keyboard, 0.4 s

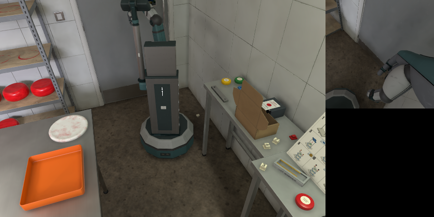R -323 726 2146, 10 90 -41, -36 42 83, 26, tips 15 18 124, 16 75 125, 6 44 74. Base. Camera 1896, -4 63 78, 100 6 0

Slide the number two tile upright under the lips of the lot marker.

> d1 f39
